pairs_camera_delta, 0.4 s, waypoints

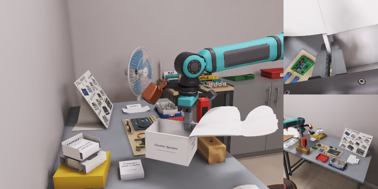R 167 116 880, 3 96 26, -42 25 -87, 5. Camera 515, -4 -97 -26

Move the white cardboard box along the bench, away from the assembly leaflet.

position x=+21 y=+72 z=+6 rotation rx=-0.3 ry=+0.1 rz=-0.2 grip=+1
